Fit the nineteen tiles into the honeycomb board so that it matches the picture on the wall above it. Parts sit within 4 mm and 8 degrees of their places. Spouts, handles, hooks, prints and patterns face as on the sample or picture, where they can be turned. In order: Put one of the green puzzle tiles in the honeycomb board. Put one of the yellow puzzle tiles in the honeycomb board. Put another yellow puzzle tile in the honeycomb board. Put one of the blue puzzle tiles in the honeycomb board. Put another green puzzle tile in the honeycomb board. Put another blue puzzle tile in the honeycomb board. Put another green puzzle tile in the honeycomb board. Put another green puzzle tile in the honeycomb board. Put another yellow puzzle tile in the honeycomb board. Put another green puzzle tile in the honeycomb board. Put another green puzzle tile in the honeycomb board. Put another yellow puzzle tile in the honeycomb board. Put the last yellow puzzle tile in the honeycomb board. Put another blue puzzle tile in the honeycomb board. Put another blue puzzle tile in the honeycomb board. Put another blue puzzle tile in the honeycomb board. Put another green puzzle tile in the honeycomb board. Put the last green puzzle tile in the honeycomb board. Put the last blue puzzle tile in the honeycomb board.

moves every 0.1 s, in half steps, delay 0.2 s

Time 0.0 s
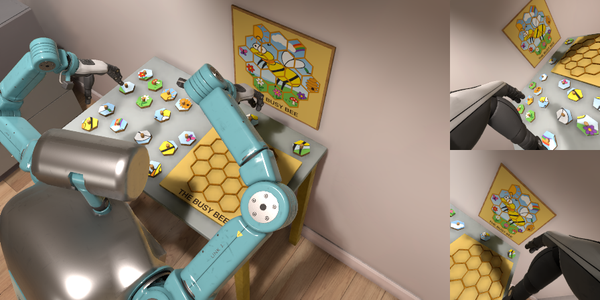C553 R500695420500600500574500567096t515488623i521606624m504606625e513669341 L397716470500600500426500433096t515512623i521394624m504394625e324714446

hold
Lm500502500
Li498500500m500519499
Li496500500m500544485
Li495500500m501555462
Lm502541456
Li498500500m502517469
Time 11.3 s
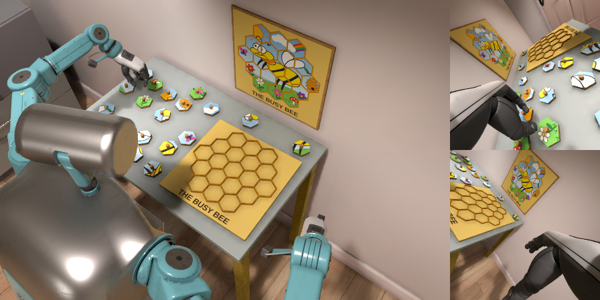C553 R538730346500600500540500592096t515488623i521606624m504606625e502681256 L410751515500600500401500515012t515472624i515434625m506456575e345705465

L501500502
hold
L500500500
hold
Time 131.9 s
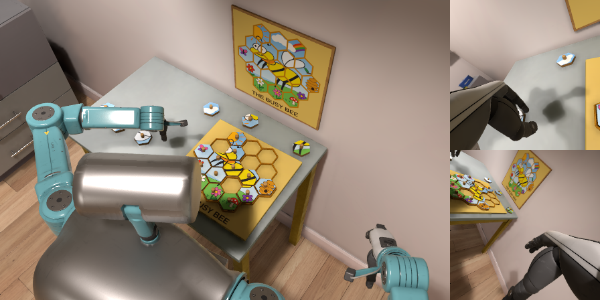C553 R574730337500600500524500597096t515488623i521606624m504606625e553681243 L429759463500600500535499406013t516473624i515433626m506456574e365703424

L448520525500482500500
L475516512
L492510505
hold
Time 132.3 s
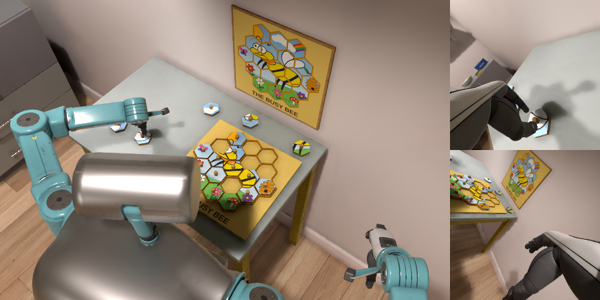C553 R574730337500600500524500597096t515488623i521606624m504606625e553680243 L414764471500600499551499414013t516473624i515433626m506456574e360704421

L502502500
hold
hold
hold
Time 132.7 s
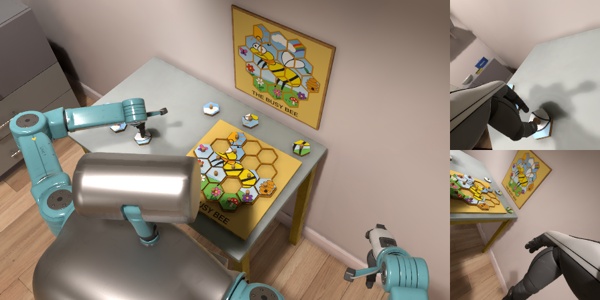C553 R574730337500600500524500597096t515488623i521606624m504606625e553680243 L414765471500600499551499414013t516473624i515433626m506456574e360704421

L500510500
L500520500t499499501i500503500
L500526500502498502500t500499500i501504499
L500524500t500494499i501508498m500500498
L500520500500500500500t500499500i500502500m500500501
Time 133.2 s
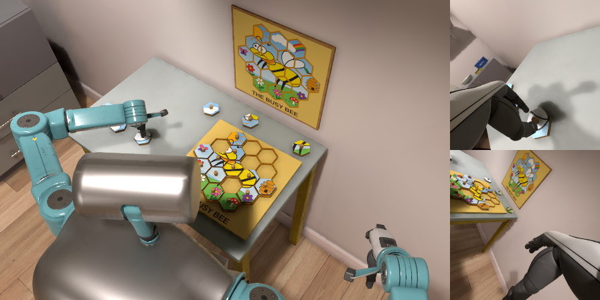C553 R574730337500600500524500597096t515488623i521606624m504606625e553680243 L414768471500600500552500414011t515472624i515435626m506456574e361706421

L500516500t500496499i500504499m500500499
Lt499501501i499499501m500500501
Lt499497500i500503500
L498500500i500502501
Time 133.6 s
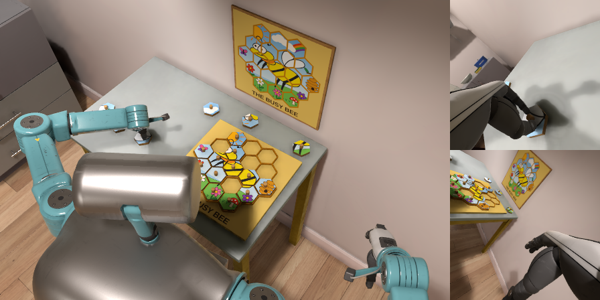C553 R574730337500600500524500597096t515488623i521606624m504606625e553680243 L414771471500600500551500414006t515469624i516440625m506456573e361707421

Lt500495500i500504500
Li500505500
Lt501501500i501506500
Lt501497499i501504499
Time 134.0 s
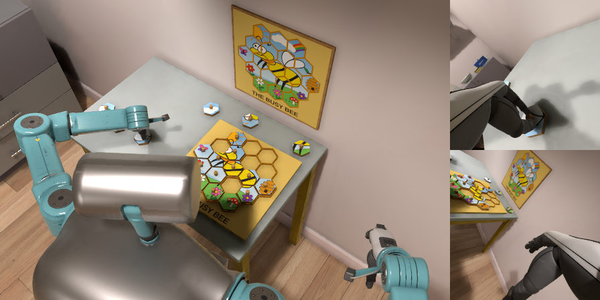C553 R574730337500600500524500597096t515488623i521606624m504606625e553680243 L414771471500600500552500414002t515466625i516442626m506456574e361707421

Lt501493498i501507497m500500498
Lt501488496i502509496m500500497
Lm500500497
L502490500t501488497m500500497
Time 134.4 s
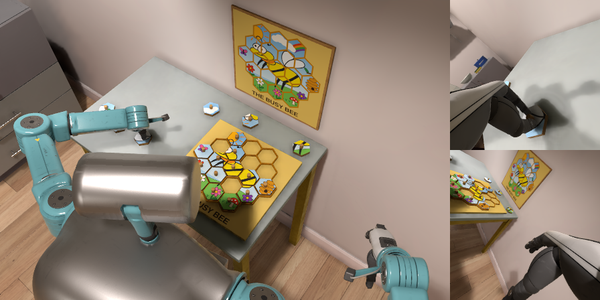C553 R574730337500600500524500597096t515488623i521606624m504606625e553680243 L414771471500600500552500414001t515466624i516444625m506456572e361707421

L502478500i501510496m500500497
L504462498500502500500t501490497m500500497
L510452495500508500500
L533450489500524500500t501490497m500500497
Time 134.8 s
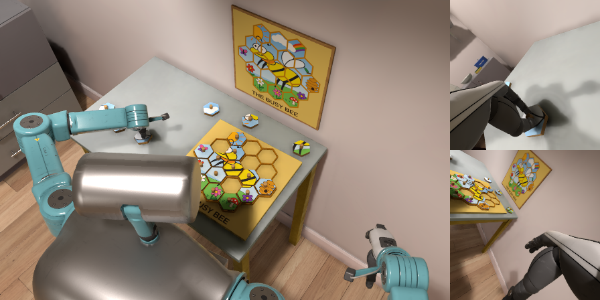C553 R574730337500600500524500597096t515488623i521606624m504606625e553680243 L414768471500600500551500414000t515465624i516443625m506456569e361706421

L560456480500544500500e507482505
L591472469500564500500e515484511
L611486461500578500500m500500497
L619496459498586500500
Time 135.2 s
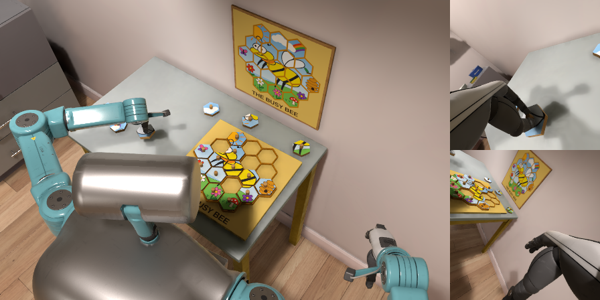C553 R574730337500600500524500597096t515488623i521606624m504606625e553681243 L423759468500600500530500405001t515466624i516444625m506456566e362702422

L621498458498590500500
L623500458500590498500m500499498e542498520
L623500458500588498500
L623500458498588498500
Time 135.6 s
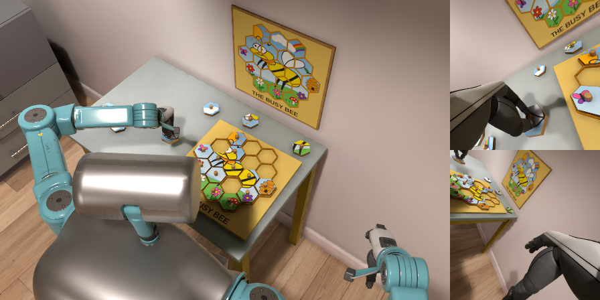C553 R574730337500600500524500597096t515488623i521606624m504606625e553681243 L448758459499600500468500405001t515466624i516444625m506456564e369702426

L623502458498590498500
L623502458500590498500e582498522
L623502458500588498500
L623502458500588498500
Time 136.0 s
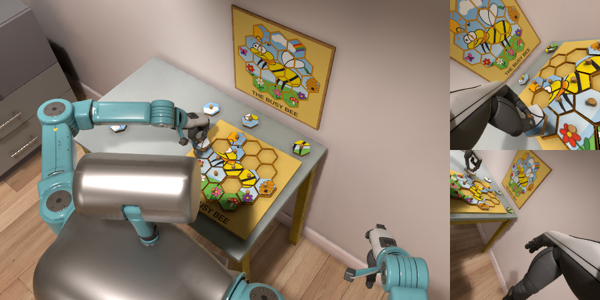C553 R574730337500600500524500597096t515488623i521606624m504606625e553680243 L477758449499600500413499451001t515466624i516444625m506455562e384702431

L621506460498586498500
L605510466500576500500
L584510470500562498500
L550510481500538498500
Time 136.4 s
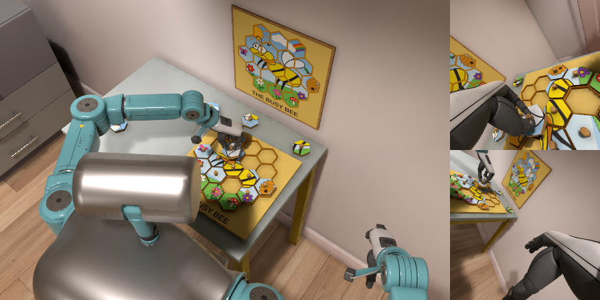C553 R574730337500600500524500597096t515488623i521606624m504606625e553680243 L499759442499600500400499503001t515466624i516444625m506455562e408706432

L523508492500518498500
L508504497502506498500
hold
hold
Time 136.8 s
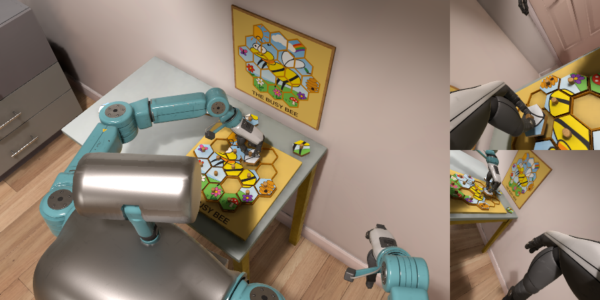C553 R574730337500600500524500597096t515488623i521606624m504606625e553680243 L509760438500600500404500527001t515466624i516444625m506455562e417709430

hold
L498510502500496502500
L496520500500494502500
L498524500500494500500
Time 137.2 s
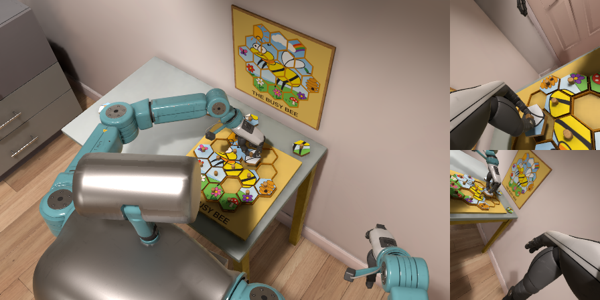C553 R574730337500600500524500597096t515488623i521606624m504606625e553680243 L509761438500600500403500526001t515466624i516444625m506455562e417709430

L498524500
L500520500
L500516500e502500500
L500512500
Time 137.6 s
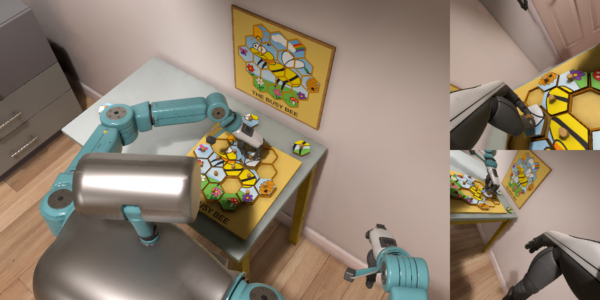C553 R574730337500600500524500597096t515488623i521606624m504606625e553680243 L508766438500600500403500523001t515466624i516444625m506455562e417712430

L500508500t501492498i501507498
Lt500497499i500502499
Lt500501500i500499500
Lt500501500i500499500
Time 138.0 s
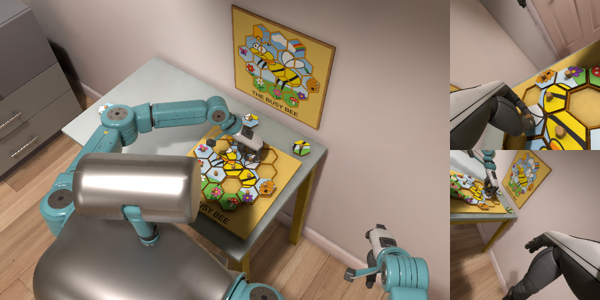C553 R574730337500600500524500597096t515488623i521606624m504606625e553680243 L508768438500600500403500523002t515466624i516443625m506455562e417711430

Lt500502500i500498500
Lt500502500i500498500
Lt500504500i499496500
Lt500502500i499496500
Li499496500
hold
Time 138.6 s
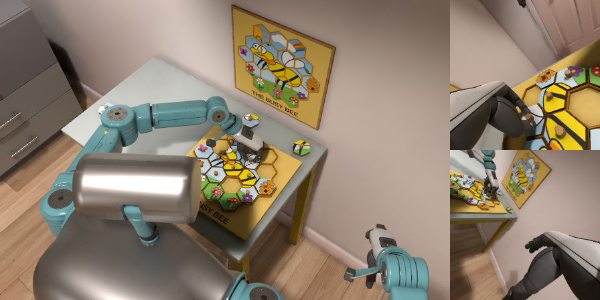C553 R574730337500600500524500597096t515488623i521606624m504606625e553680243 L508768438500600500403500523008t515470624i516440625m506455562e417711430

Lt500502500i499495500m500500502
L500494500i499494500m500503504
L500484500i500494500m500500505
L500474502500498500500i500499500m500502505
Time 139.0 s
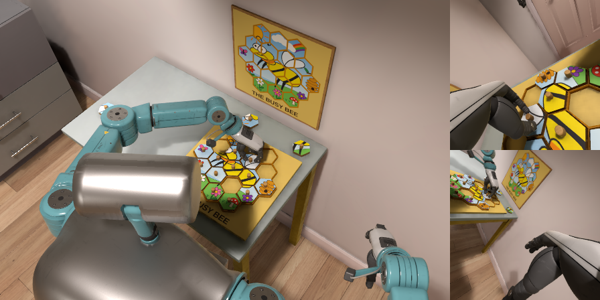C553 R574730337500600500524500597096t515488623i521606624m504606625e553680243 L508768438500600500403500523012t515471624i515434625m507456564e417711430

L494468503500496500500m500500507
L477466508500484500500i500502500
L454470518500468500500m500499504
L423480533500448500500
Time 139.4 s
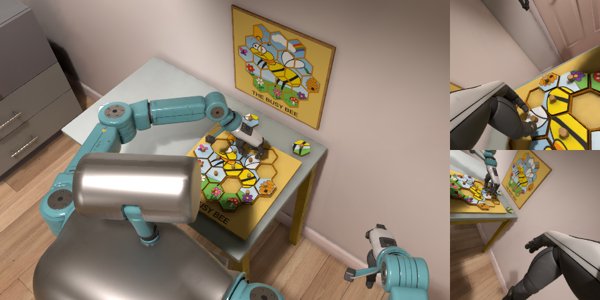C553 R574730337500600500524500597096t515488623i521606624m504606625e553680243 L505761439500600500401500515012t515472624i515433625m507457572e414708431

L398492542500430500500i500501500m500500502
L384496547500418500500e385470497
L378498548500414500500e392478488
L378500550498414500500e404490481
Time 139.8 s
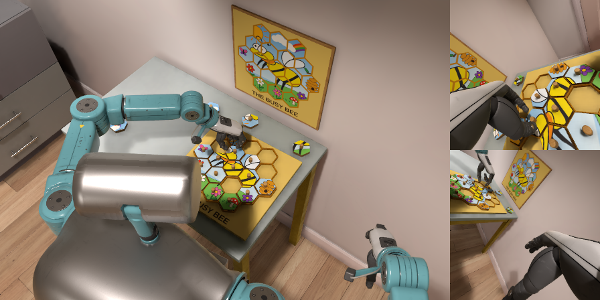C553 R574730337500600500524500597096t515488623i521606624m504606625e553681243 L483759448500600501407500464012t515472624i515433625m507457574e392702432

L378500552498414500500
L376500550500414500500
L376500550500412500500
L378500552500412502500
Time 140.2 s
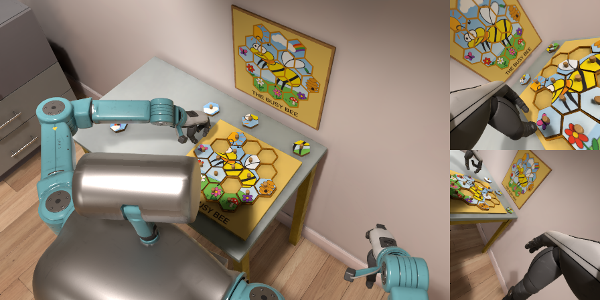C553 R574730337500600500524500597096t515488623i521606624m504606625e553680243 L457759459500600500445500416012t515472624i515433625m507457574e373701428

L378500552500414502500e462496482
L376500550500414502500e466494483
L376500550500412500500e475496486
L376500552500412500500
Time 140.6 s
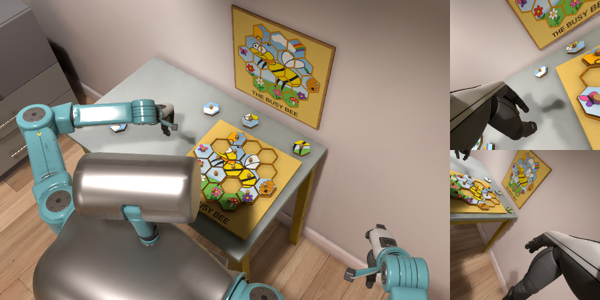C553 R574730337500600500524500597096t515488623i521606624m504606625e553681243 L434758468500600500497500400012t515472624i515433625m507457574e363701423

L376502552498414502500
L376506550498414502500
L382514549500416502500
L398520544500426502500e511502505
